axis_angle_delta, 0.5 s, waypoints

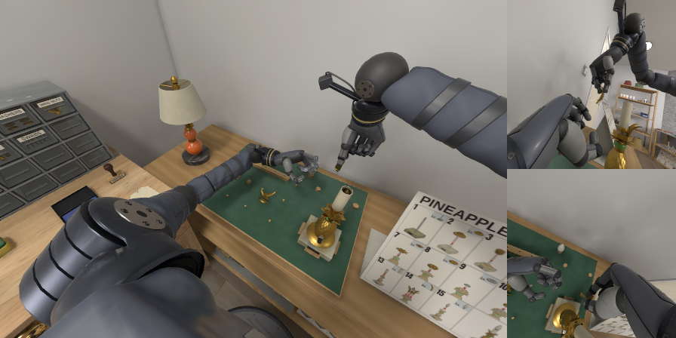R 537 88 290, -29 2 -96, 94 -17 -29, 0, tips 15 37 124, 16 53 126, 6 44 71, -10 40 64, -22 39 58. L 517 150 197, -35 -91 -25, -68 42 -60, 12, tips 18 -28 106, 17 -66 108, 7 -43 74, -10 -40 66, -21 -39 59. Base. Camera 113 51 612, 55 44 -71, 63 -78 0

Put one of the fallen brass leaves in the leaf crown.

right position: -0.7 -3.6 0.4; rotation: 0.27 0.30 -0.92 34.3; thumb: 0.0 0.2 -0.1; index: 0.1 -0.3 -0.1; middle: 0.0 0.0 0.0; ring: 0.0 0.0 0.0; little: 0.0 0.0 0.0
left position: 0.0 0.0 0.0; gripper: 1.2; thumb: 0.0 0.0 0.0; index: 0.1 0.0 0.0; middle: 0.0 0.0 -0.1; ring: 0.0 0.0 0.0; little: 0.0 0.0 0.0
